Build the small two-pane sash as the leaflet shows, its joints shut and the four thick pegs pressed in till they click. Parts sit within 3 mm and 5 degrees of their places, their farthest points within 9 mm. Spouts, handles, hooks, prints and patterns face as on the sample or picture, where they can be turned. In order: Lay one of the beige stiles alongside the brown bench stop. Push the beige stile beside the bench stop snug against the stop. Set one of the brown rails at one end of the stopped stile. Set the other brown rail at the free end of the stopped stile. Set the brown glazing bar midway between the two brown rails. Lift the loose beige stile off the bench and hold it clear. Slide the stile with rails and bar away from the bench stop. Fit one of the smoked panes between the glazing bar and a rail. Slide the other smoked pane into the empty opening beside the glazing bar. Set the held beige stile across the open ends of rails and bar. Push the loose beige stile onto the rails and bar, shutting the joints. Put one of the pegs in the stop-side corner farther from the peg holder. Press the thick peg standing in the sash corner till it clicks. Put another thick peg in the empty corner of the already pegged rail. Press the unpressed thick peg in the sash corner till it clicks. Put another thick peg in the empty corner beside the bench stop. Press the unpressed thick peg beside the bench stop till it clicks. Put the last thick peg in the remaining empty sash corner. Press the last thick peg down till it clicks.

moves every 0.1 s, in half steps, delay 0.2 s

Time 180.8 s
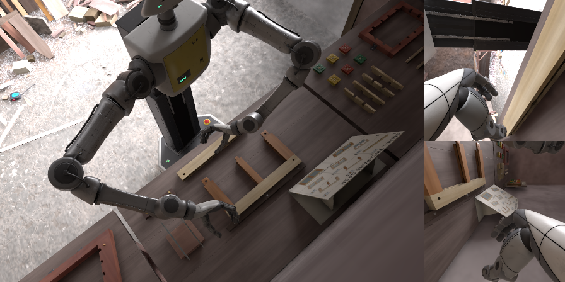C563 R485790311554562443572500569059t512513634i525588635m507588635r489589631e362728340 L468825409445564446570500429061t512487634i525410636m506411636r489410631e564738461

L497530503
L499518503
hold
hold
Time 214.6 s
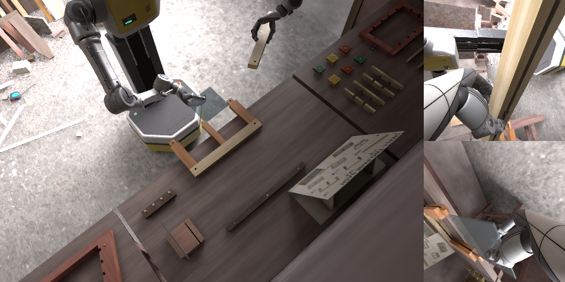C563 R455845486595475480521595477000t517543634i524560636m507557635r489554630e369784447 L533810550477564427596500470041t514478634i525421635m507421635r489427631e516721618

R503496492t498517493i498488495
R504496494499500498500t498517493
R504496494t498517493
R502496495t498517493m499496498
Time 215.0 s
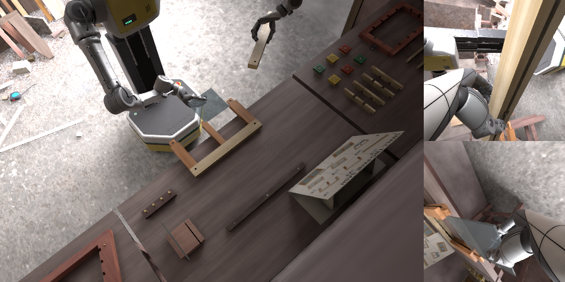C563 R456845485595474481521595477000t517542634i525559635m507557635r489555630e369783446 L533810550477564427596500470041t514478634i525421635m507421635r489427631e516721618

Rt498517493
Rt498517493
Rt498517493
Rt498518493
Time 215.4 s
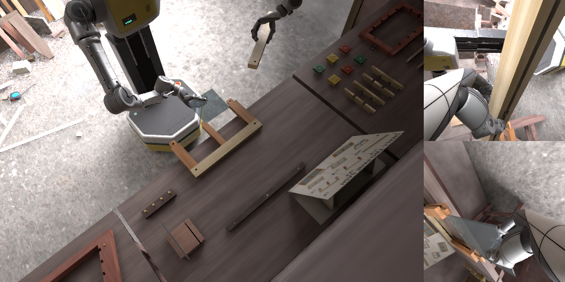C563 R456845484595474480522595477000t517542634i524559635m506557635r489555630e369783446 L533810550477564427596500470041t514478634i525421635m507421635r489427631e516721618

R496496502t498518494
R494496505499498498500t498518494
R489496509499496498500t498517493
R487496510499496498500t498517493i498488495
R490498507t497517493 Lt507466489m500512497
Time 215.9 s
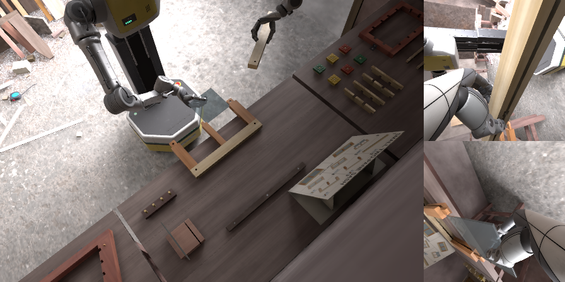C563 R456845485595474481522595478000t517543634i525560635m506557635r489555630e369783446 L533810550477564427596500470041t514478634i525421635m507421635r489427631e516721618

R495498502501498497500t497517494i499488496
R497498499t497517494
Rt497517494
Rt497517493
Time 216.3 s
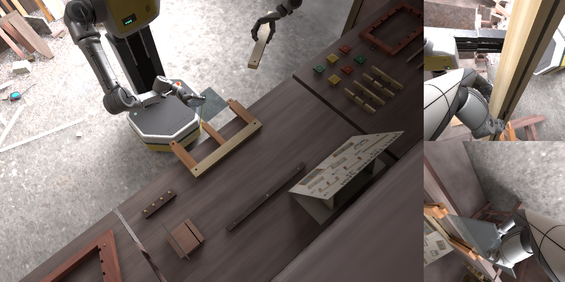C563 R454845486595473483523595479000t517543634i525560636m506557635r489555630e368783446 L533810550477564427596500470041t514478634i525421635m507421635r489427631e516721618

Rt497517493
Rt497517493
R499496498500502500500t497517493
R500496496t497517493
R504494494502502499500t497517493
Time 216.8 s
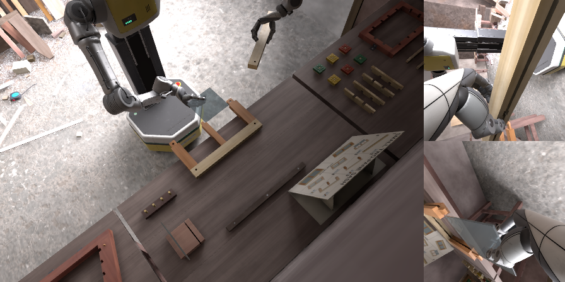C563 R454845486595473483523595479000t517543634i526559636m506557635r489555630e368783446 L533810550477564427596500470041t514478634i525421635m507420635r489427631e516721618

R506496493t497517493
R505496491t497517493
R503496492t497517494
Rt497517494
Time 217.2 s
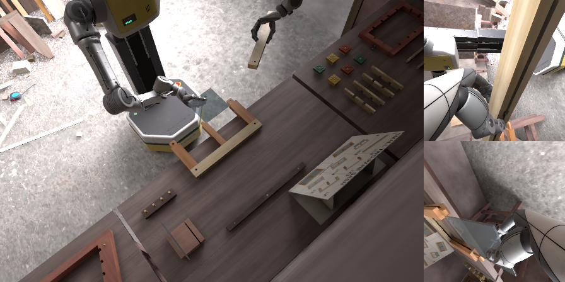C563 R455845484595474481522595480000t517542634i526559636m506557635r489555630e368783446 L533810550477564427596500470041t514478634i525421635m507420635r489427631e516721618

Rt497517494
Rt497517493 Lt508466490i498521494
Rt497517493
Rt497517493
R504498494t497517493
R509498487t497517493e511490500
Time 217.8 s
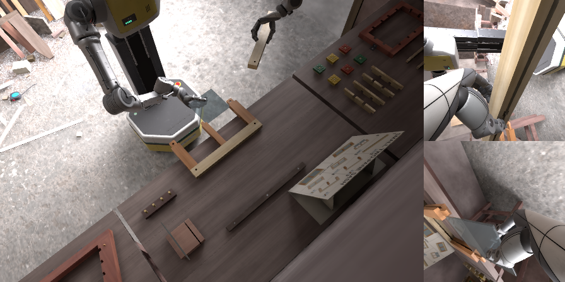C563 R456845483595474481522595480000t517542634i526559636m506557635r489555630e369782445 L533810550477564427596500470041t514478634i525421635m507421635r489427631e516721618

R518496477t497517493e514484496
R523496468t497517494m500497499e513484494
R530496460t497517494e513484494
R535496456t497517493i497488495e513482494
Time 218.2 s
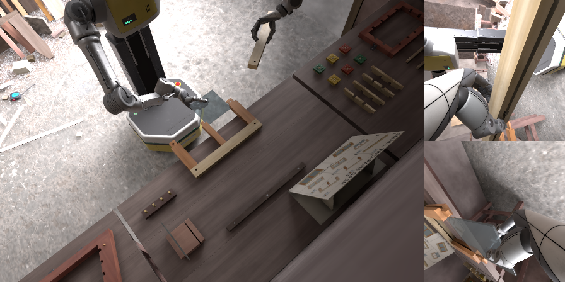C563 R458845481595474481522595480000t517542634i526559636m506557635r489555630e370781445 L533810550477564427596500470041t514478634i525421635m507421635r489427631e516721618

R536496453t497517493e515482495
R536496453t497517493m500496498e516484497
R538496452t497517493e516484497 Lt508466490m499512497
R536496453t497517493e515486500 Lt508466490
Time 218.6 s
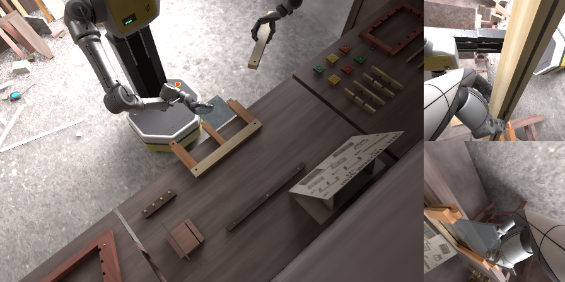C563 R466846472595474481523595480000t517542634i525559636m506557635r489555630e372777444 L533810550477564427596500470041t514478634i525421635m507421635r489427631e516721618

R536496453t497517494m500497499e516488502 Lt508466490
R533496457t497517494e517490503 Lt508466490
R526496466t497517494 Lt508466490
R518494477t497518493i498488495 Lt508466490
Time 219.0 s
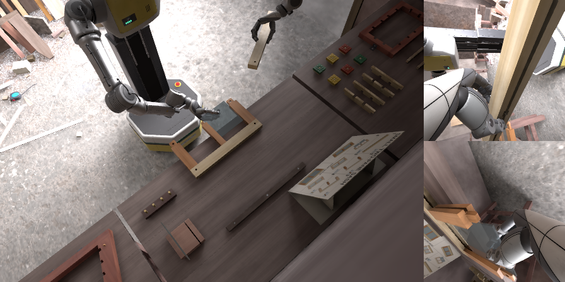C563 R474846462595473481523595480000t517542634i525559635m506557635r489555630e375774443 L533810550477564427596500470041t514478634i525421635m507421635r489427631e516721618

R512496483t497517493 Lt508466490
R508496488t497517493 Lt508466490
Rt497517493 Lt508466490
Rt497517494 Lt508466490
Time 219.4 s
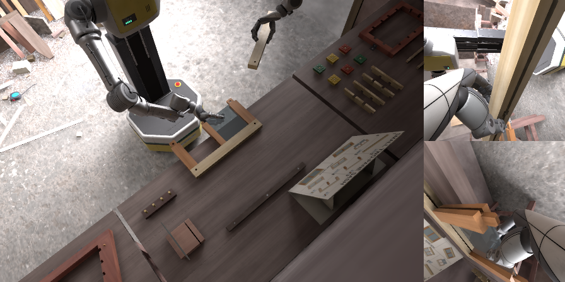C563 R479846456595474481523595480000t517542634i525559635m506557635r489555630e377773443 L533810550477564427596500470041t514478634i525421635m507421635r489427631e516721618

R498496501t497517494 Lt508466490
Rt497517494 Lt508466490
R498498501t497514495i498490496m500497499 Lt508466490
Rt499505499i499496499m500499500 Lt508466490
Rt500499500i500501500m500501500 Lt508466490
R496496502r500501500 Lt508466490
Ri500501500m500501500r500502500 Lt508466490
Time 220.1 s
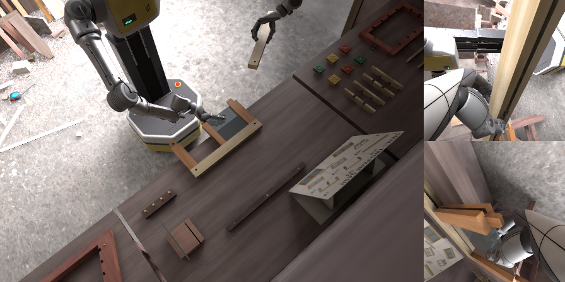C563 R480846456595474481523595480002t517541635i525560636m507558636r489555630e377773444 L533810550477564427596500470041t514478634i525421635m507421635r489427631e516721618

Rt500499500i500501500m500501500 Lt508466490
Rt500497500i500502500m500503500r500503500 Lt508466490
Rt499494499i500506499m500509499r500508501 Lt508466490
Rt499494499i500508499r500510501 Lt508466490
Rt499495500i500506500m500506500r500509501 Lt508466490
Ri500502500 Lt508466490
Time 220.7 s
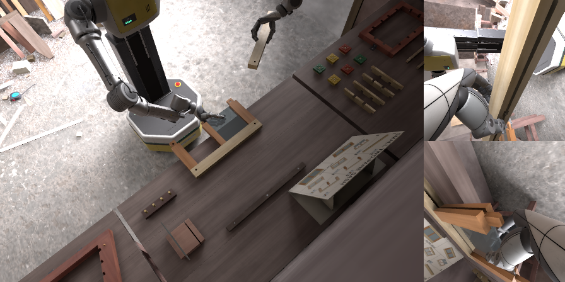C563 R480845456595473481523595480012t516537634i525565635m507564635r489561630e377773444 L533810550477564427596500470041t514478634i525421635m507421635r489427631e516721618

Lt508466490
R496498502 Lt508466490
R487498506 Lt508466490
R477498513 Lt508466490
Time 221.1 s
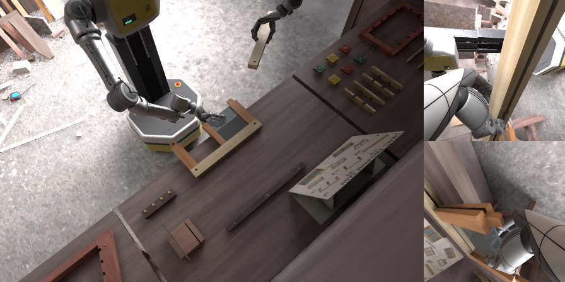C563 R480845456595473481523595480019t516533634i525568635m507568635r489568631e377773444 L533810550477564427596500470041t514478634i525421635m507421635r489427631e516721618

R458498523 Lt508466490
R443498534e478504490 Lt508466490
R439496534e476504491 Lt508466490
R448494530e481504493 Lt508466490
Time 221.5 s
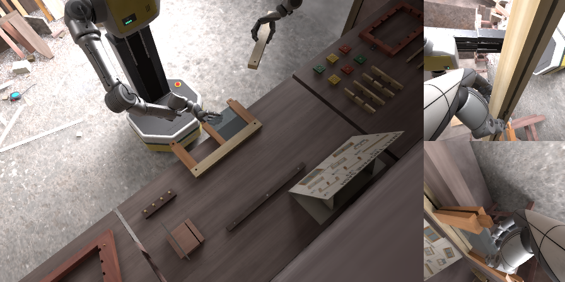C563 R474845459595474481522595480019t516533634i525568635m507568635r489568631e374773442 L533810550477564427596500470041t514478634i525421635m507421635r489427631e516721618

R465482520 Lt508466490
R483466510 Lt508466490
R495438502 Lt508466490
R496418502 Lt508466490
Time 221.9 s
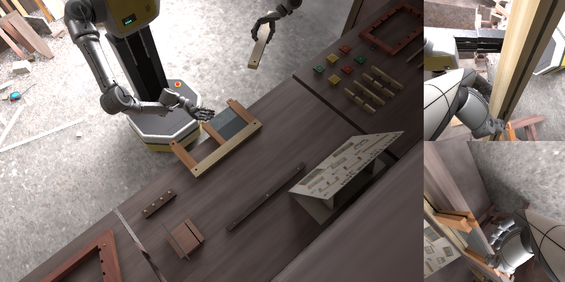C563 R465843464595474481522595480019t516533634i525568635m507568635r489568631e370773440 L533810550477564427596500470041t514478634i525421635m507421635r489427631e516721618

R498400501e499434468 Lt508466490
R498394501e501428469 Lt508466490
R498400501e499432474 Lt508466490
R498412501e497442479 Lt508466490
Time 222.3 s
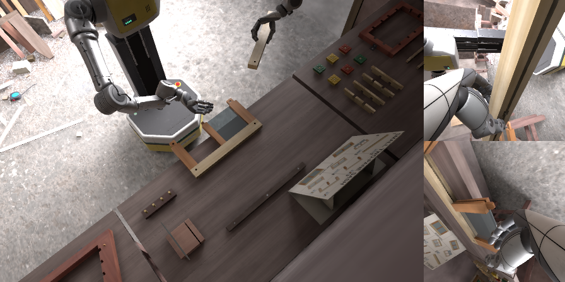C563 R465826465595474481522595480019t516533634i525568635m507568635r489568631e369763434 L533810550477564427596500470041t514478634i525421635m507421635r489427631e516721618

R497434499e498456486 Lt508466490
R497456499e500470491 Lt508466490
R498478501 Lt508466490
Lt508466490
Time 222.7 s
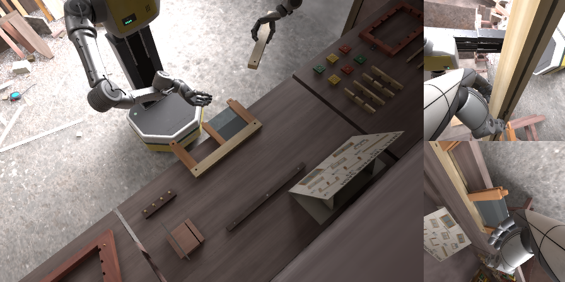C563 R464810465595474481522595480019t516533634i525568635m507568635r489568631e368751430 L533810550477564427596500470041t514478634i525421635m507421635r489427631e516721618

Lt508466490
Lt508466490
Lt508466490
Lt508466490 B505498500
Lt508466490 B513495500
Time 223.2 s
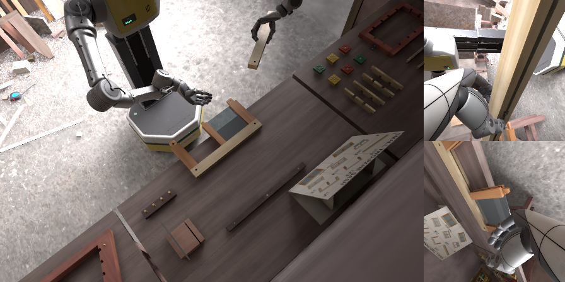C563 R465809465595474481523595480019t516533634i525568635m507568635r489568631e368749429 L533810550477564427596500470041t514478634i525421635m507421635r489427631e516721618

Lt508466490 B524491500
Lt508466490 B534488499
Lt508466490 B543485499
Lt508466490 B548483499
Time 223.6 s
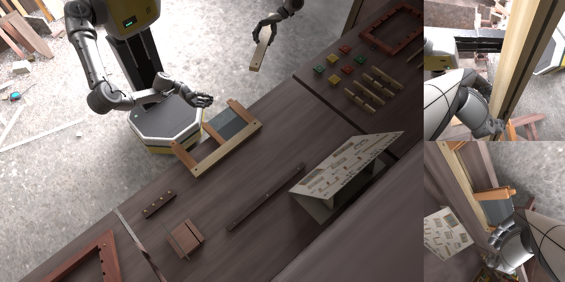C563 R467808459595473481523595479019t516533634i525568635m507568635r489568631e370749424 L535810544478564426596499471041t514478634i525421635m507421635r489427631e518721613

Lt508466490 B551481500
Lt508466490 B552481499
Lt508466490 B551482499
Lt508466490 B546483499
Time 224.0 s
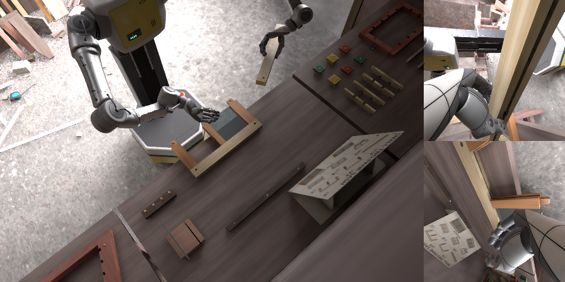C563 R474809438595474481523595480019t516533634i525568635m507568635r489568631e377749405 L543811523477564427595500470041t514478634i525421635m507421635r489427631e525721593

Lt508466490 B540485500
Lt508466490 B531489500
Lt508466490 B522493499
Lt508466490 B511496499
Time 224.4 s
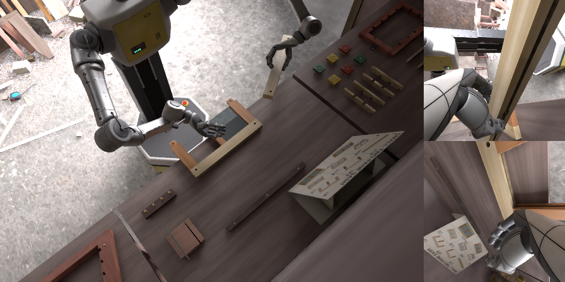C563 R481809419595474481522595480019t516533634i525568635m507568635r489568631e384749386 L550811504477564427595500470041t514478634i525421635m507421635r489427631e532721574

Lt508466490
Lt508466490
Lt508466490
Lt508466490
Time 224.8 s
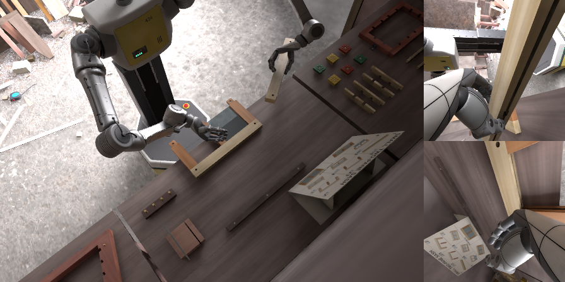C563 R482808415594473481523595480019t516533634i525568635m507568635r489568631e386749380 L551810501477564427595500470041t514478634i525421635m507421635r489427631e534721568

Lt508466490
Lt508466490
Lt508466490
Lt508466490
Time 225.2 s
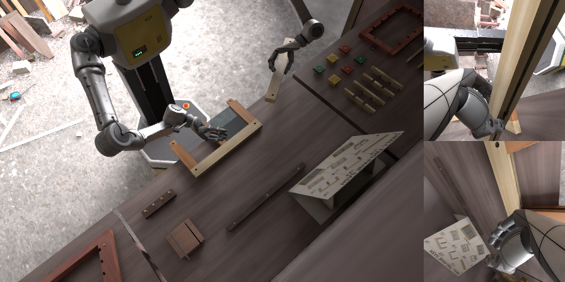C563 R482809415594474481523595480019t516533634i525568635m507568635r489568631e385749380 L551810500477564427595500470041t514478634i525421635m507421635r489427631e535721568

Lt508466490
Lt508466490
R497498497502500499500t500498500i500502501m500502500r500503500 Lt508466490
R491496491506502499500 Lt508466490
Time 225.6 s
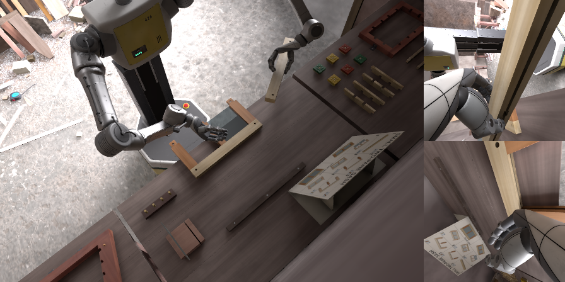C563 R482808415594473481523595480019t516533634i525568635m507568635r489568631e386749380 L551810501477564427595500470041t514478634i525421635m507421635r489427631e535721568

R485494481513506499500m500502500 Lt508466490
R477492464521512497500t500497500i500503500m500503500r500503500 Lt508466490
R471490454527514497500 Lt508466490
R466488445531516497500 Lt508466490
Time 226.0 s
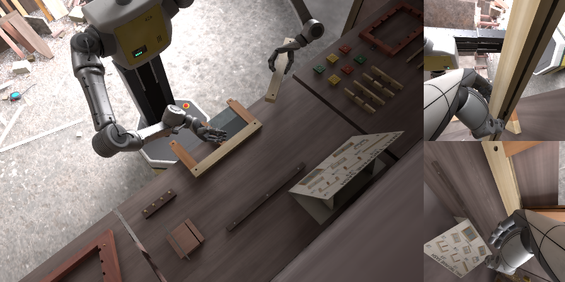C563 R480808412594474476523596485023t515531634i525570636m507570635r489571631e383749379 L551810500477564427595500470041t514478634i525421635m507421635r489427631e535721568

R466490443534516498500 Lt508466490
R466488443534518498500e444476483 Lt508466490
R466488443533518496500 Lt508466490
R468486444533518496500 Lt508466490
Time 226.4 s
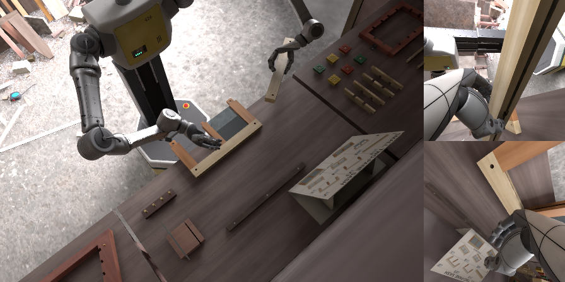C563 R474807400590480460523597505028t515529634i525573636m507572635r489573631e371746375 L551810500477564427595500470041t514478634i525421635m507421635r489427631e535721568

R466488445533516496500 Lt508466490
R466486443533516496500 Lt508466490
R465486441534516498500 Lt508466490
R467486440534518498500 Lt508466490
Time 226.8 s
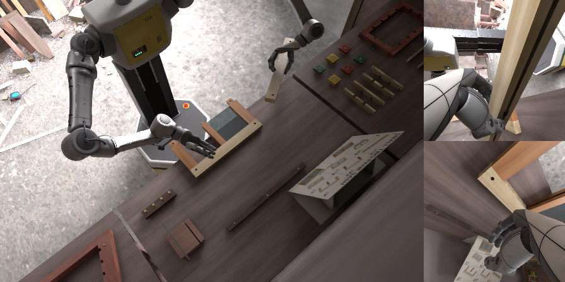C563 R468805388583490446528593525028t515529634i525573636m507572635r489573631e359742373 L551810501477564427595500470041t514478634i525421635m507421635r489427631e535721568

R467486442533518496500 Lt508466490
R467486442533518496500 Lt508466490
R467486440533516496500 Lt508466490
R467486440533516496500 Lt508466490
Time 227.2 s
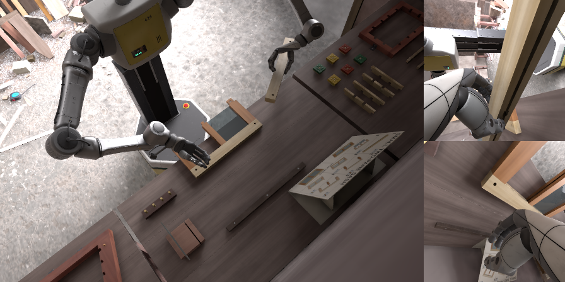C563 R461803375576503435534584543028t515529634i525573636m507572635r489573631e347738372 L551810500477564427595500470041t514478634i525421635m507421635r489427631e535721568

R467486440534516498500 Lt508466490
R469486441534518498500 Lt508466490
R468484440533518496500 Lt508466490
R467486440533518496500 Lt508466490
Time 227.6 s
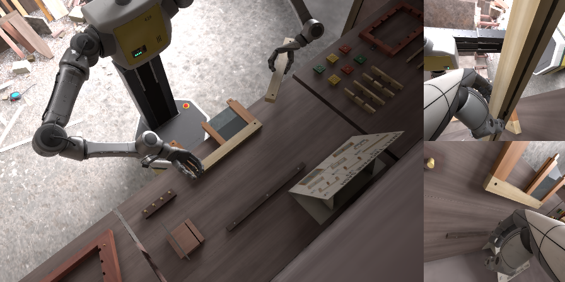C563 R454801362568519429541571558028t515529634i525573636m507572635r489573631e336733373 L551810500477564427595500470041t514478634i525421635m507421635r489427631e535721568

R467486440534516498500 Lt508466490
R468484440534516498500 Lt508466490
R468486438531518497500 Lt508466490
R466488439531518497500 Lt508466490
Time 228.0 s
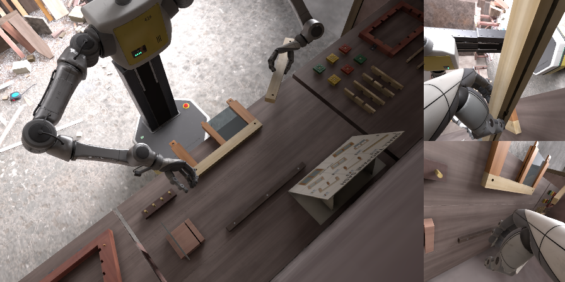C563 R448799350559536428550554568028t515529634i525573636m507572635r489573631e330727374 L551810500477564427595500470041t514478634i525421635m507421635r489427631e535721568

R466486439534518498500 Lt508466490
R467486440534516498500 Lt508466490
R468486438534518498500 Lt508466490
R468486438534518498500 Lt508466490
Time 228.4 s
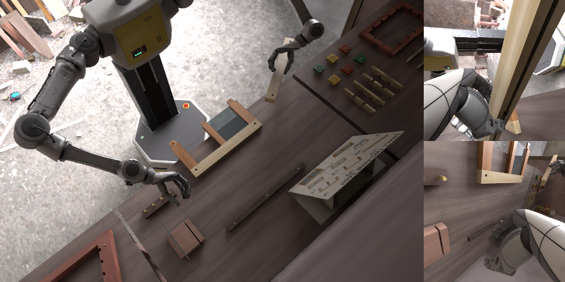C563 R441797337551552432560536572028t515529634i525573636m507572635r489573631e328719374 L551810500477564427595500470041t514478634i525421635m507421635r489427631e535721568

R468486438534518498500 Lt508466490
R468486438533518496500 Lt508466490
R468488438531518497500e535490495 Lt508466490
R468490440530516498500e534504493 Lt508466490
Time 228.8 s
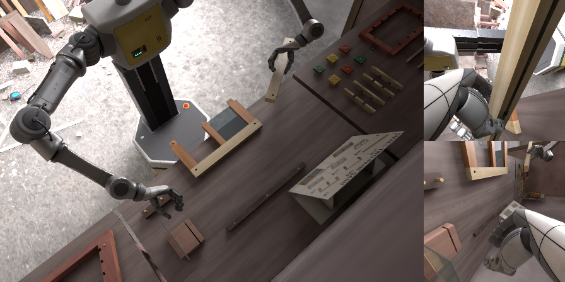C563 R435795324545567440569517570028t515529634i525573636m507572635r489573631e333710375 L551810500477564427595500470041t514478634i525421635m507421635r489427631e535721568

R474498446526514499500e533518491 Lt508466490
R486514458517510499500e528538489 Lt508466490
R497528473511506500500e525546491 Lt508466490
R502534484e526544490 Lt508466490
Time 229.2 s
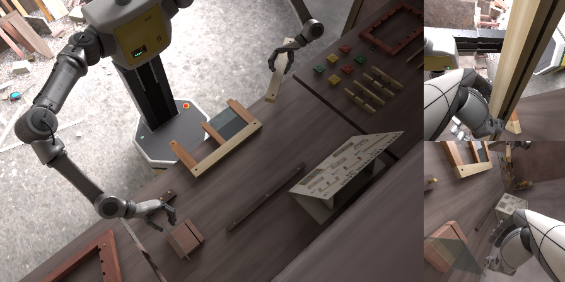C563 R429794313540578451576502564028t515529634i525573636m507572635r489573631e338709374 L551810500477564427595500470041t514478634i525421635m507421635r489427631e535721568

R505526491e524530494 Lt508466490
R501514497e512522497 Lt508466490
Re506510499 Lt508466490
Lt508466490
